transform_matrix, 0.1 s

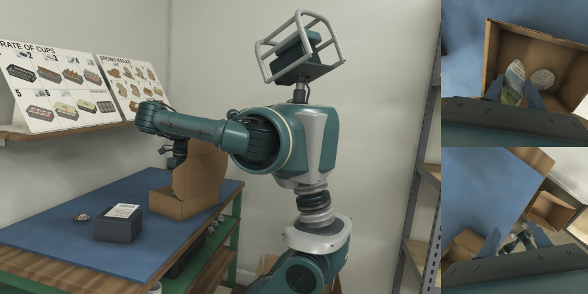R 461 -324 167, 1 0 -100, -53 -85 0, 60. L 452 55 117, -1 0 -100, 0 -100 0, 45. Base. Camera -321 973 518, 53 -82 -19, -83 -55 6
right matrix: 0.850 -0.527 0.006 0.461 -0.527 -0.850 0.002 -0.324 0.005 -0.005 -1.000 0.167; gripper: 0.060
left matrix: 1.000 0.001 -0.008 0.452 0.001 -1.000 -0.001 0.055 -0.008 0.001 -1.000 0.117; gripper: 0.045
base: 0.000 0.000 0.000

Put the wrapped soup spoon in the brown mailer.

right matrix: 0.850 -0.527 0.007 0.461 -0.527 -0.850 0.002 -0.324 0.005 -0.005 -1.000 0.167
left matrix: 1.000 0.001 -0.006 0.451 0.001 -1.000 -0.002 0.054 -0.006 0.002 -1.000 0.072; gripper: 0.042
